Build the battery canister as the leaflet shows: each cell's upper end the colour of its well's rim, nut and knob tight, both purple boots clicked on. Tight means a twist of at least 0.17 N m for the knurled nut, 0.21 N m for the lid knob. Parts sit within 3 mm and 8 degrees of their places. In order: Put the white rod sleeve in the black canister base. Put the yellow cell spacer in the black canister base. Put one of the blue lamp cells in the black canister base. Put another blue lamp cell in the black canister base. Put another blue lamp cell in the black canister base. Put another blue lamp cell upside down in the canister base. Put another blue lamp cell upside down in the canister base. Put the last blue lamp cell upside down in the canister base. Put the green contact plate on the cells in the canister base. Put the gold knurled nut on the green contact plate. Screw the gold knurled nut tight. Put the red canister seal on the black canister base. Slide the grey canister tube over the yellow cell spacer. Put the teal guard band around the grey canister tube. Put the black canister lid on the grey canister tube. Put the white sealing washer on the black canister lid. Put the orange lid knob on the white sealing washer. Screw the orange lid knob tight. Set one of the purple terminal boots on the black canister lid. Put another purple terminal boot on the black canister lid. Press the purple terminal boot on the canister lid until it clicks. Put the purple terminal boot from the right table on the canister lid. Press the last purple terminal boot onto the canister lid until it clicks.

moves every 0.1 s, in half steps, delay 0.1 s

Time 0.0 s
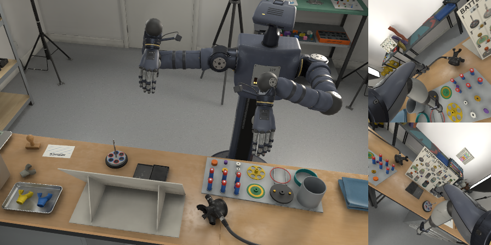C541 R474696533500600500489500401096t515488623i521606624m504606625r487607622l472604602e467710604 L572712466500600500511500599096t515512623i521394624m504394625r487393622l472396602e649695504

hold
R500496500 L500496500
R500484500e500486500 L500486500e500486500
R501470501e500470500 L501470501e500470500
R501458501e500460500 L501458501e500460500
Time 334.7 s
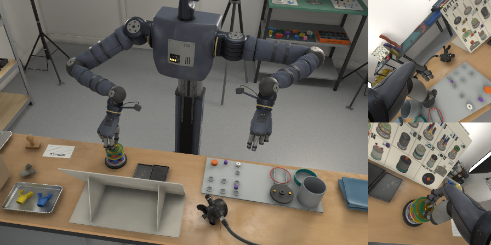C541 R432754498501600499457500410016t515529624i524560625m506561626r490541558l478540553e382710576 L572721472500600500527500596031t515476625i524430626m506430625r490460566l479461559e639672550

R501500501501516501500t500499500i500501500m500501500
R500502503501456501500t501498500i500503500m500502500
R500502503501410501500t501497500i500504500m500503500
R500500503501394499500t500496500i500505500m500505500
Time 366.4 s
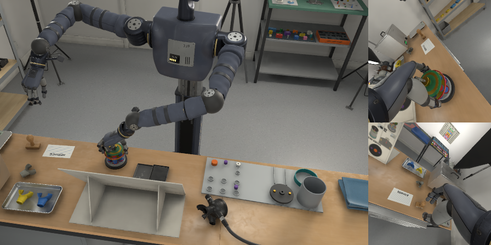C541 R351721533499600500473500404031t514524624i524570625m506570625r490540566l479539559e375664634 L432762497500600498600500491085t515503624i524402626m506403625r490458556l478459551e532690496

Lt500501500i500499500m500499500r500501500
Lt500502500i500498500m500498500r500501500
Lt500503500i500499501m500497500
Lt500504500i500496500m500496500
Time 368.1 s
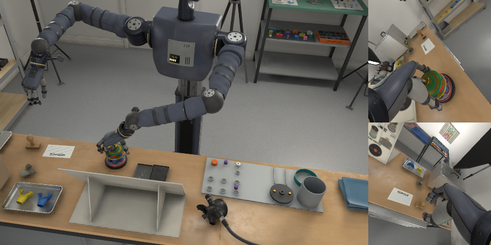C541 R351721534499600500473500404031t514524624i524570625m506570625r490540566l479539559e375664634 L432760497500600498600500491096t515509624i524399626m507397625r491460566l479461559e532690496

L503412500e508446488
L500426500i500499500e506452492
L499448501e504470496
L500474500e501488499
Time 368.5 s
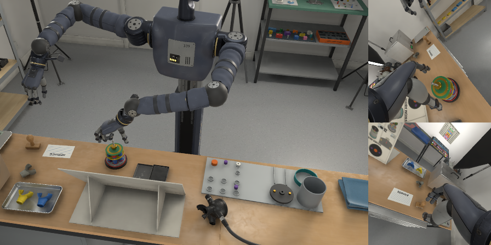C541 R351721534499600500473500404031t514524624i524570625m506570625r490540566l479539559e375664634 L432744497500600498600500491096t515509624i524397625m507397625r491460566l479461559e534680494

Le497494500
L501500499
hold
Li500499500
Lt500504499i500495498m500498499r499500501
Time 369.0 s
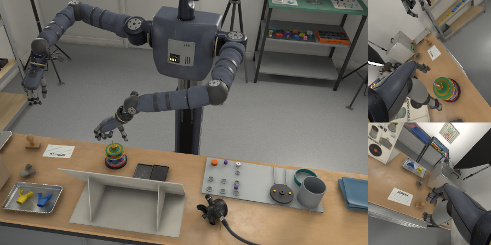C541 R351721534499600500473500404031t514524624i524570625m506570625r490540566l479539559e375663634 L432741497500600498600500491096t515509624i524397625m507397625r491460566l479461559e534678494

Lt499513495i499486493m499490496r499500512l501501507
Lt499520489i498481489m498481490r497477541l499495528
Lt503522485i498478484m498480487r494435546l494461545
Lt502516487i498485487r497418526l489422523
Lt501508492i499491491m499490492r500437501l491424499
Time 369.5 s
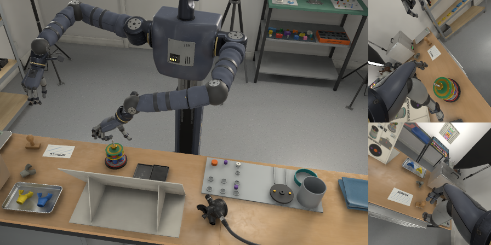C541 R351721534499600500473500404031t514524624i524570625m506570625r490540566l479539559e375663634 L432741497500600498600500491096t515528614i522380616m505380616r487439607l477455589e534678494

Lt497503496i500496496r503472492
Lt499501499r502486493l501486489
L501496501r500491495l501493492
L509476498500498500500
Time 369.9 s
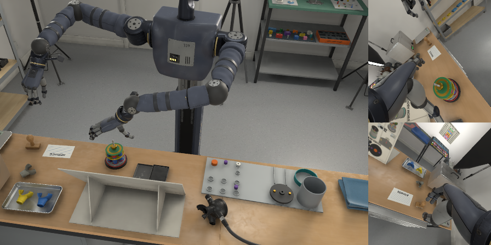C541 R351721534499600500473500404031t514524624i524570625m506570625r490540566l479539559e375663634 L432741497500600498600500491096t515536606i521371607m504370609r488375608l469379589e534678494

L523458493500496500500t500496504i500504504m500504504r500503504l502504504
L556470488501494501500t500489509i500512510m500512510r500511510l502510511
L589492482501490501500t500488509m500512510r500512510
L605504476501486499500t500490507i500512509m500513509r500514509l501510509e599484484
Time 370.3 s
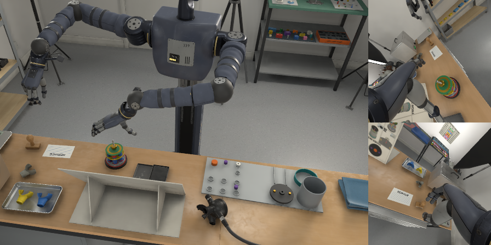C541 R350721534500600500473500404031t514524624i524570625m506570625r490540566l479539559e375663634 L438735495500600498600500493096t515532610i521375611m504374613r488374609l471381590e541674491

L606504475501486499500t500493504i500512508m500512507r500512507l501509507e598482493
L603504477501488499500i500508505m500506503r500506503l500505504e599488500
L602506479500488500500t500496502i500506504m500505503r500504503l500504503e600492507
L602506479501488499500t500496502r500502502
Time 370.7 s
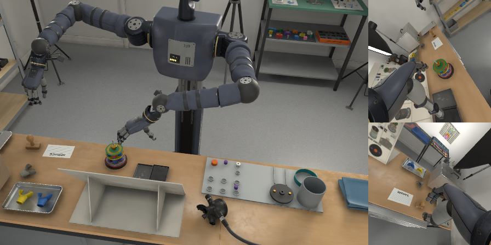C541 R351721533499600501473500404031t514524624i524570625m506570625r490540566l479539559e375664634 L461736490500600499600501504096t515521618i521389622m504389623r488389619l472392600e563671489

L602504476501488499500t500497502i500502501m500501500
L603504475501488499500t500499500i500504502m500503501
L605506476501488499500t500498501i500501500m500501500e590496532
L603506477500486500500t500498501i500501500
